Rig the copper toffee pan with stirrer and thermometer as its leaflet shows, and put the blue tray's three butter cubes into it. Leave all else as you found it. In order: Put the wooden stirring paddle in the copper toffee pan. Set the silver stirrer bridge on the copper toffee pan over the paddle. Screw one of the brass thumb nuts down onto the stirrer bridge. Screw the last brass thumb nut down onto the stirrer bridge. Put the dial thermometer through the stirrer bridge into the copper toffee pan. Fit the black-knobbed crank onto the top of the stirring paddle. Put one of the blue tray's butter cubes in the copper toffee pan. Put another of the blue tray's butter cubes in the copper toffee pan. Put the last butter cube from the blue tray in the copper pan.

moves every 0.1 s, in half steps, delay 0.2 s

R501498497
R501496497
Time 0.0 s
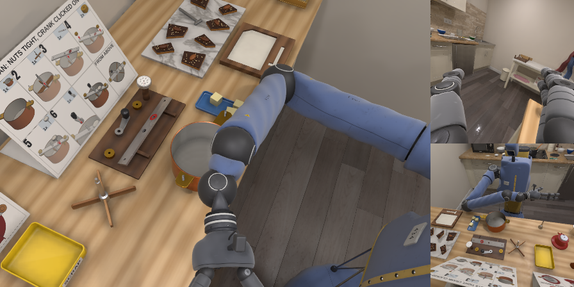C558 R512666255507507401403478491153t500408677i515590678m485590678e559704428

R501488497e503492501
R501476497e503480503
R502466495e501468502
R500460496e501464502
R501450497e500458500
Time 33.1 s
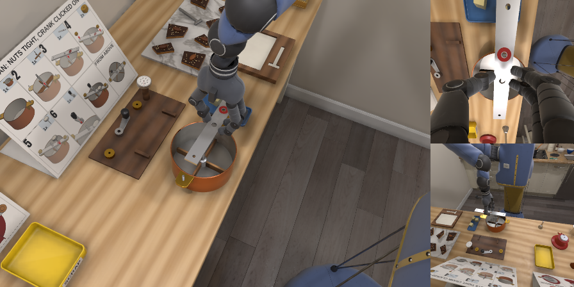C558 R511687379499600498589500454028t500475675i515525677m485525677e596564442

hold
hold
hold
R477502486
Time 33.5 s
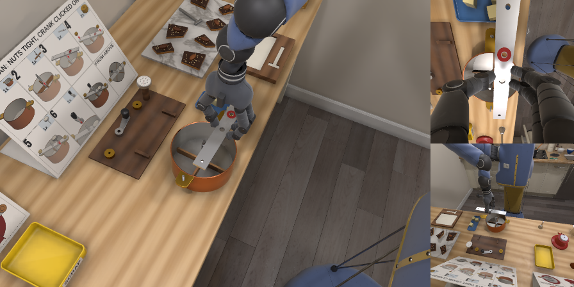C558 R513688378500600498589499454028t500475675i515525677m485525677e596564442

R454506474
R452508473499502498500
R463504479
R479502485
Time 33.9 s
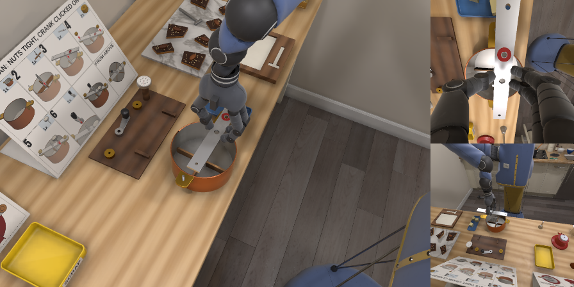C558 R507689375500600497589498454028t500475675i515525677m485525677e588566438

R490500491
R496506495
R498514496e493508499
R500518496
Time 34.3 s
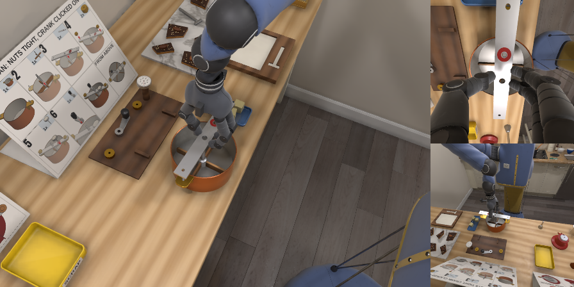C558 R502690373501600497588498453028t500475675i515525677m485525677e585567436

R500514496
R502508499
R504500500
R505498502
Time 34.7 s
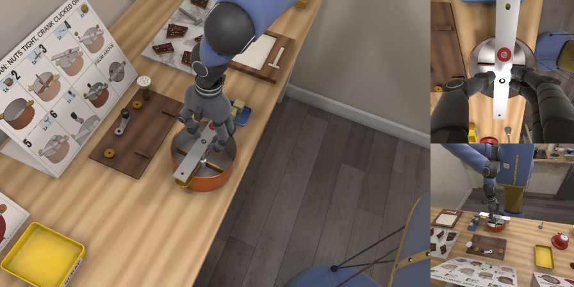C558 R502694373501600497588498453028t500475675i515525677m485525677e584569436

hold
R502496499
R501496497
R500496496
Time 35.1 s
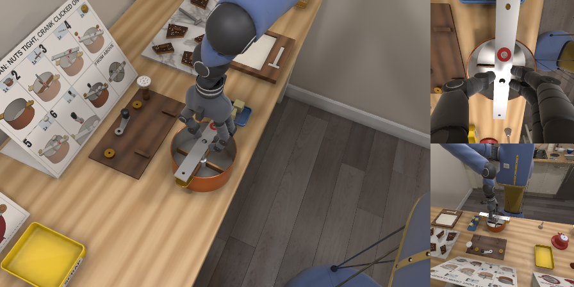C558 R503695374500600497588498453028t500475675i515525677m485525677e585569437

R500498494
R498498494t500528488
hold
R501496497
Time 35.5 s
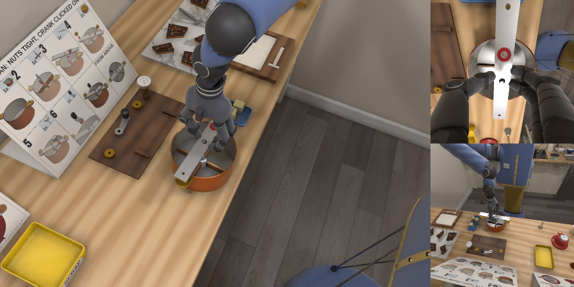C558 R502695373500600497588498453028t500475675i515525677m485525677e584569436

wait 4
R500498496
R500502496
R500504496501500502500
R501506497
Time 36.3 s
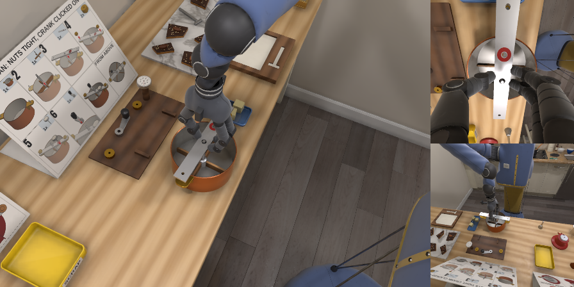C558 R502695373500600497588498453028t500475675i515525677m485525677e584569436

R503506497
hold
R501500497
hold
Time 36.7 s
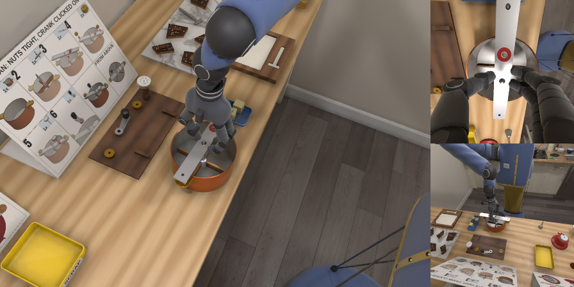C558 R502697373500600497588499453028t500475675i515525677m485525677e584570437

hold
R501506497
R501516497
R500520496
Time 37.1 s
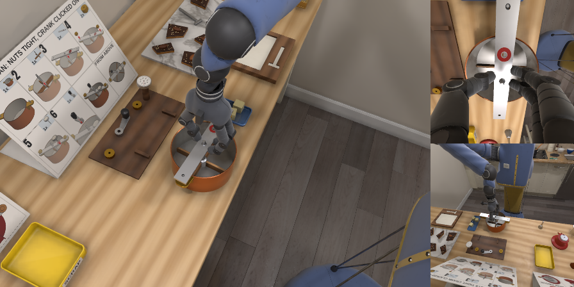C558 R502697373500600497588499453028t500475675i515525677m485525677e583571437

R498516496
R501508497
hold
hold
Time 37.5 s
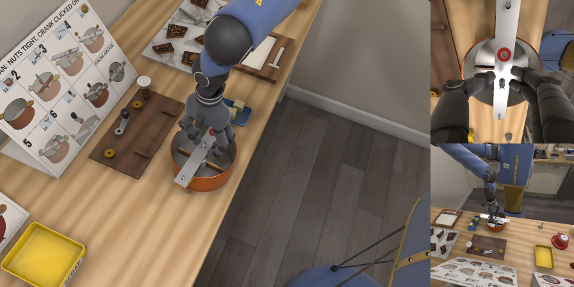C558 R502701373500600497588499453028t500475675i515525677m485525677e582573437

hold
Rt500514495i500487496m500487496
Rt500499500i500499500m500499500
Rt500498500i500501500m500501500
Rt500498500i500503500m500503500
Rt500497500i500504500m500504500
Rt500495500i500506500m500506500
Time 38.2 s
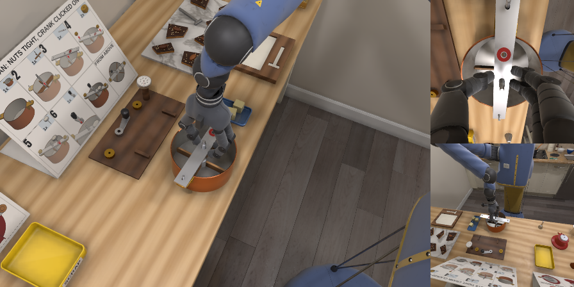C558 R502701373500600497588499453032t500472676i515526678m485526678e582573437

Rt500494500
Rt500496500m500504500
Rt500498501i500502500
Rt500499501
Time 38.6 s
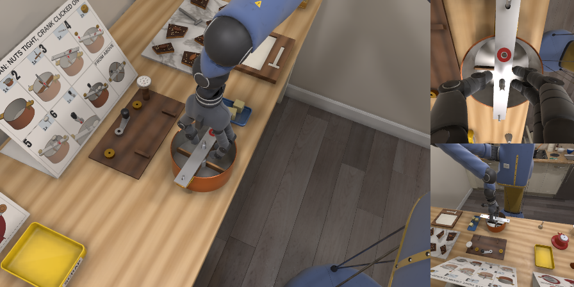C558 R502702373500600497588499453043t500467676i515532678m485532678e582573438

hold
hold
R501470497t500503499i500498500m500498500
R497440499t500513497i500491498m500491498e516466491
R487422510t500505499i500497500m500497500
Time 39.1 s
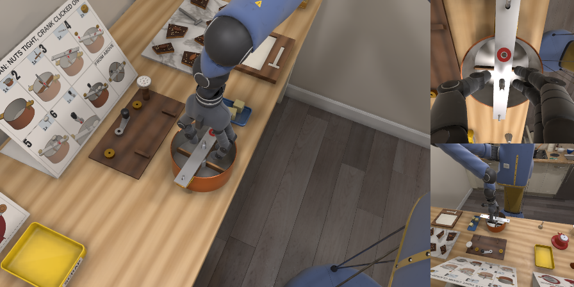C558 R502699373500600497588499453045t500466676i515533678m485533678e583572438

R473420524502500504500t500514496i500489497m500489497
R447442548505500513500t500495502i500503501m500503501
R425472569508502525500t500494502i500503501m500503501e515496511
R412494574512502534500e517506519
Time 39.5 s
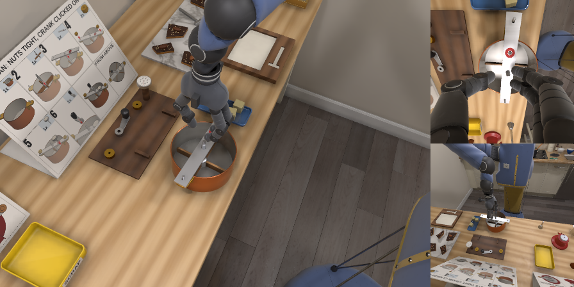C558 R496684379495600499588504453026t500477674i515525676m485525676e588564436

R408504571514504538500e509520522
R404510566508504525500e486530508
R403516564502504506500e458534487
R411530561499502487500e431542466
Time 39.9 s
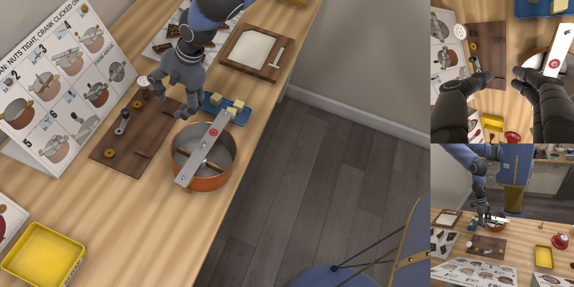C558 R475684396474596506584525452039t500469676i515530678m485530678e588566439

R423540560496502476500e413548448
R433552558493502473500e401558435
R441564555494502474500
R454570545497502482500
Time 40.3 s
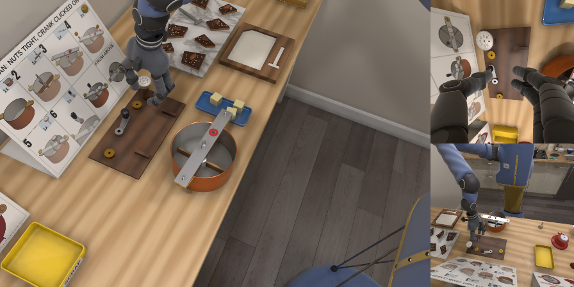C558 R458693410491600502586509450040t500468676i515530678m485530678e571576428

R473562529501500491500
R488540514e471550488
R497516503e487534499
hold
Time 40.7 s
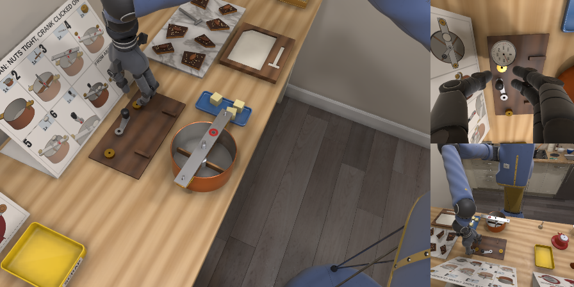C558 R451706418500600499587499450040t500468676i515530678m485530678e559588420

hold
hold
hold
hold
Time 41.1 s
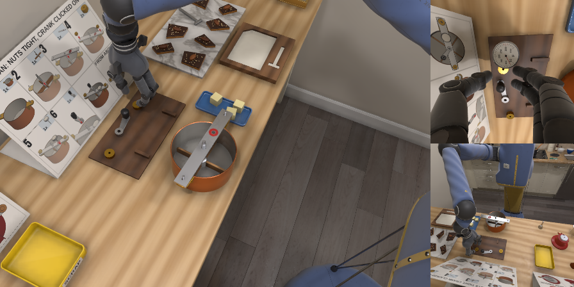C558 R451707418500600500587500450040t500468676i515530678m485530678e558589420

hold
R504508498
R504516500
R503514501
R502510499
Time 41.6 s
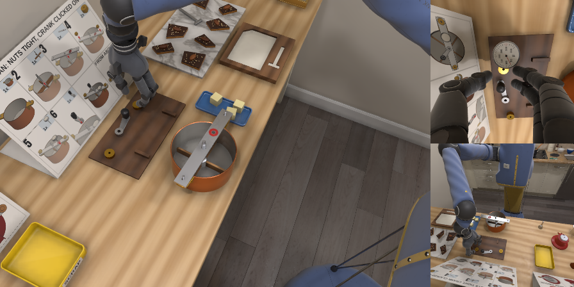C558 R451708418500600500587500450040t500468676i515530678m485530678e558591421

R501516497
R501526497
R501530497
R501526497
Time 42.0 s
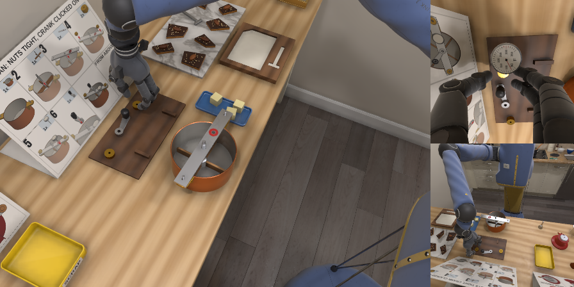C558 R451713419500600500587500450040t500468676i515530678m485530678e558593421

R501512497
hold
hold
Rt500504500i500497500m500496500
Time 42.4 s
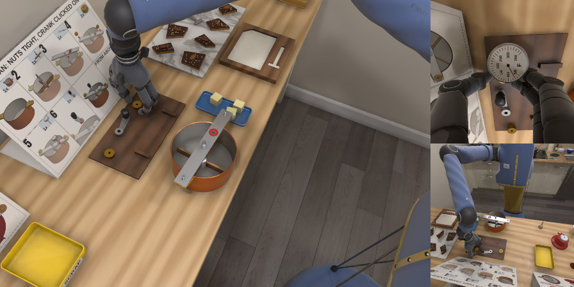C558 R451718419500600500587500450040t500468676i515530678m485530678e557596422

Rt500505500i500496500
Ri500496500m500496500
Rt500505500i500496500m500496500
Rt500505500i500496500m500496500
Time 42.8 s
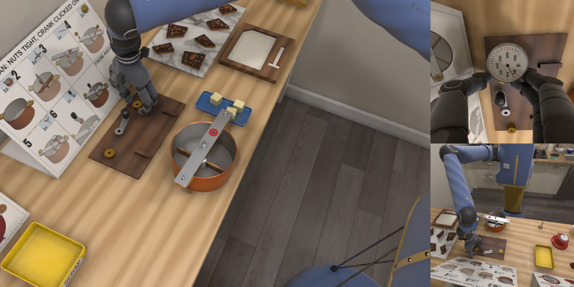C558 R451717419500600500587500450033t500472676i515527678m485527678e557596422

Ri500496500m500496500
Rt500505500i500496500m500496500
Rt500505500i500496500m500496500
Ri500496500m500496500
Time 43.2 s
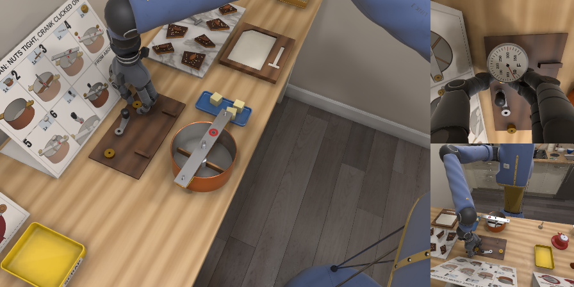C558 R451717419500600500587500450022t500478676i515523678m485522678e557596422

Rt500499500i500496500m500501500
Ri500496501m500501500
Rt500503499i500499500m500498499
Rt500509497i500497498m500493498
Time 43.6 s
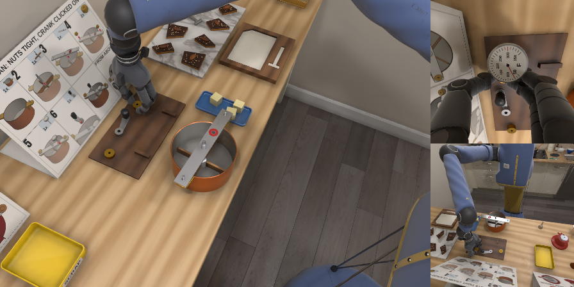C558 R451717419500600500587500450020t500479677i515519678m485522678e557596422

Rt500510497i500496498
Rt500507498
R501494497t500508497i500494498m500493498
R501486497t500508497i500493498m500492498
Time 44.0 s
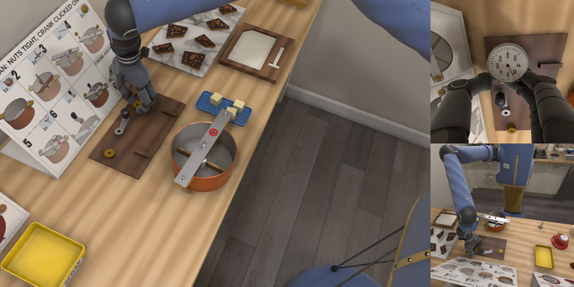C558 R451717419500600500587500450016t500481676i515519678m485521678e557596422

R501476497
R503464497
R503458497
R501472497
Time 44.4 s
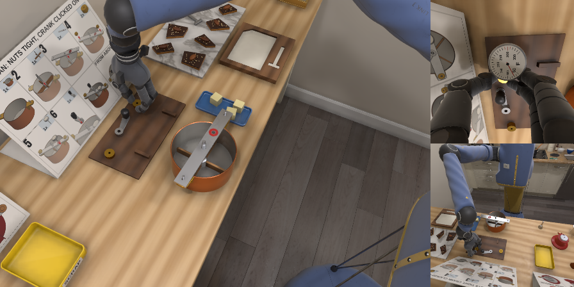C558 R451714419500600500587500450016t500481676i515518678m485520678e558593422

R500490496499500498500
hold
hold
R513470490501492502500
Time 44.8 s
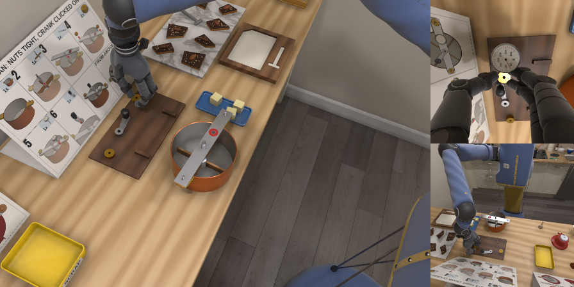C558 R451710418500600500587500450016t500481676i515518678m485520678e558592421

R528442479502482506500
R540432472505466511500t500510496i500493497m500492497e551434528
R548440469508450514500t500509497
R549448473511444517500t500510496i500492497m500491497
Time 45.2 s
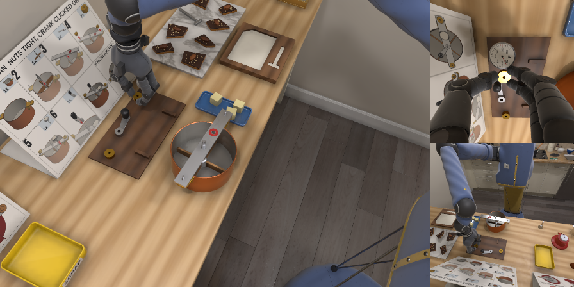C558 R455702416497600501591503459016t500481676i515518678m485520678e566581426

R548458475512442519500t500512496i500491497m500490497
R550464479514444518500t500513495e571468550
R551468481518444516500e568484554
R552472485520444516500t500512495m500490496
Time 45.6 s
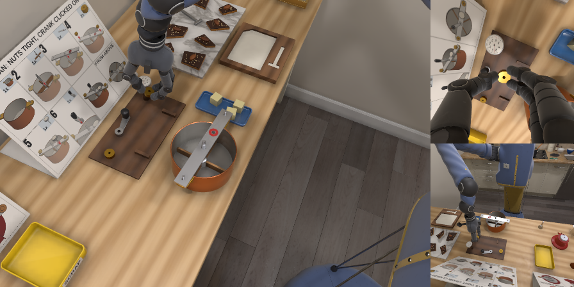C558 R465692411482598506598518502015t500482676i515518677m485520678e582568435

R552474485520444511500
R555478486521444504500
R555482487522444500500
R554484490518442492500e537496521
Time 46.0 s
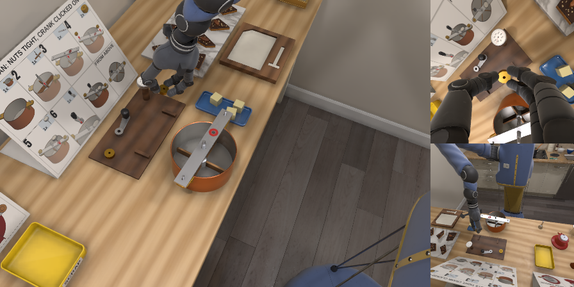C558 R476687408468594511586524546015t500482676i515518677m485520678e596562441

R553486493515444483500e527502519
R554490495512444477500
R553492493509444475500e509498505
R554494490506444474500e505514513
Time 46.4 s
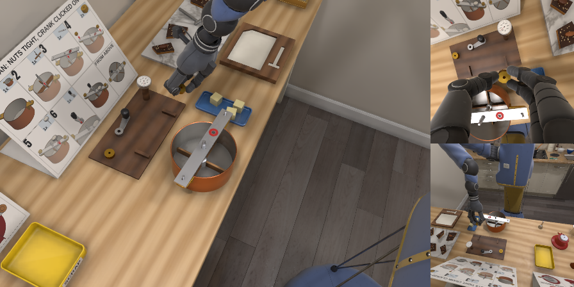C558 R488684406471595510558510581015t500482676i515518677m485520677e603558443

R553494493504446472500
R554496490502446473500
R557496485499444477500
R562498483498442479500
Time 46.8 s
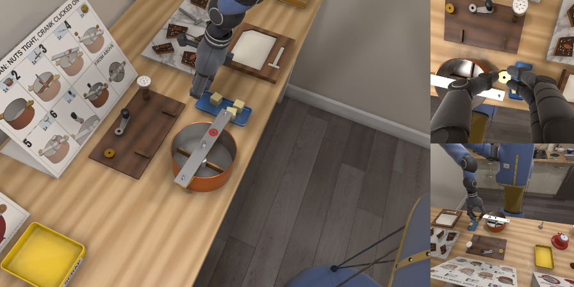C558 R502683405488599504514497599015t500482676i515518677m485520677e605557444

R567502483497444482500
R562510478497454488500e511490500
R552516478499468492500
R529512486500484496500
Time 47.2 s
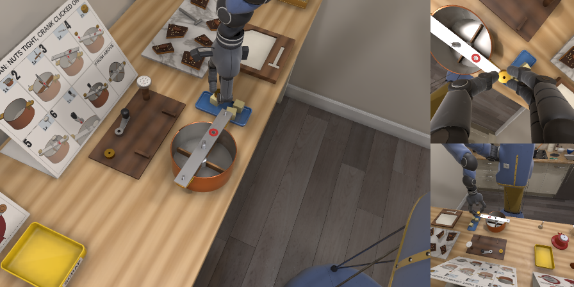C558 R515684402498600500477499597015t500482676i515518677m485520677e609554443

R508502492t500510496i500493497m500491497
Rt500508497i500494498m500492498
Rm500493498
hold
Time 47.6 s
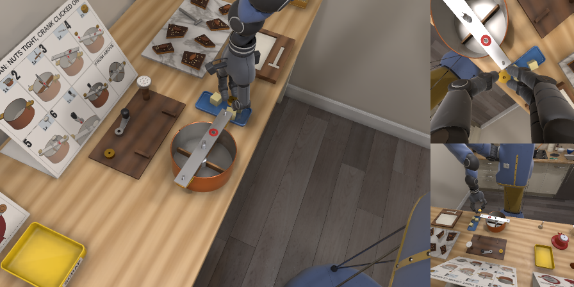C558 R520687399500600500466500594015t500482676i515518677m485520677e609553443

hold
R493506494
R485516491
R483516490
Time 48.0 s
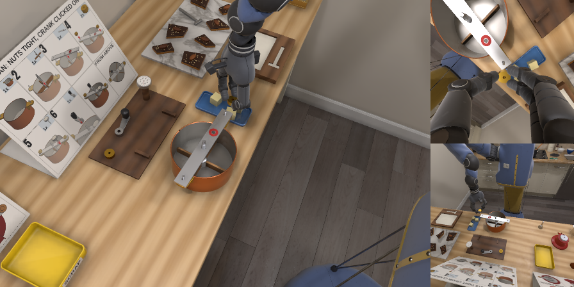C558 R520687399500600500466500594015t500482676i515518678m485520678e608554443

R485510491
R493506494
R498504496
R500506496
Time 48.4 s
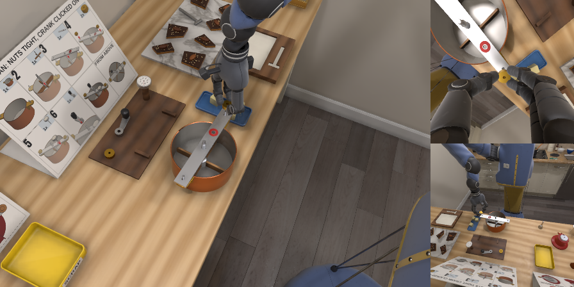C558 R516691398501600500466500594015t500482676i515518678m485520678e604556442

R500510496
R501512497
R501510497
R501506497
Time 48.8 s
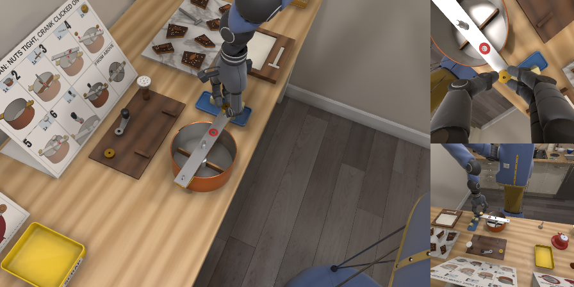C558 R516693398501600500466500594015t500482676i515518678m485520678e603557443

hold
R501496497
hold
Rt500510497i500493498m500491497
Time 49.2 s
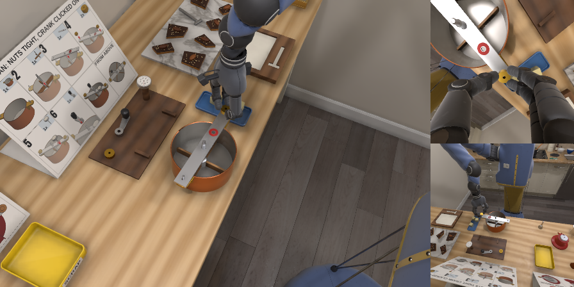C558 R516694398501600500466500594015t500482676i515518678m485520678e602558443

R501502497t500511496i500491497m500489496
R501506497t500512495
R501508497
R501506497500502500500
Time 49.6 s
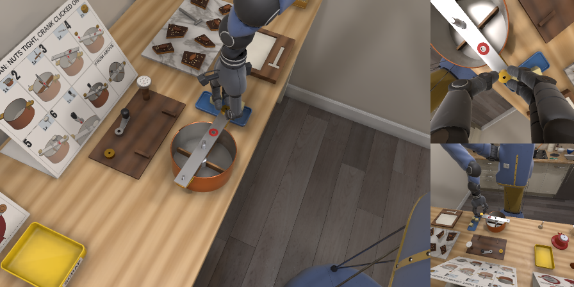C558 R516695398501600500466500594015t500482676i515518678m485520678e602559443

R501504497500522500500
R499500498500546500500t500513495m500489496
R497500499500570500500t500515494i500490497m500487496e501552534
R497500497500588500500t500518493i500488496m500486495
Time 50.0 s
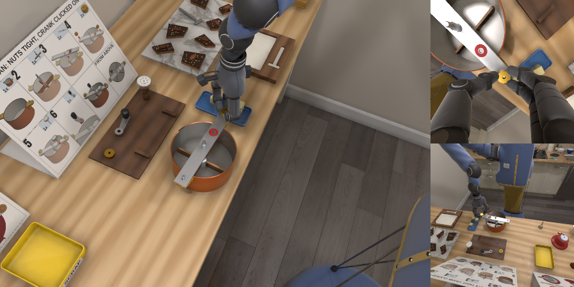C558 R516696398500600500483500599015t500482676i515518677m485519677e602561445

R497500499500594500500t500518492
R497500497500596500500
R497500499500596500500m500486495
R496500500500594500500e498526512
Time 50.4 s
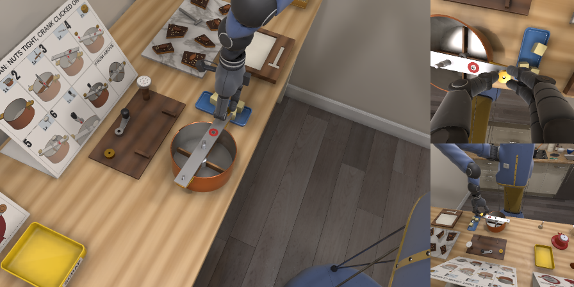C558 R515696398500600500550500587014t500482676i515517677m485519677e602570451

R496500500502594499500
R497498499502592499500e497508503
R498500501500590500500
R498500501500590500500e503518512
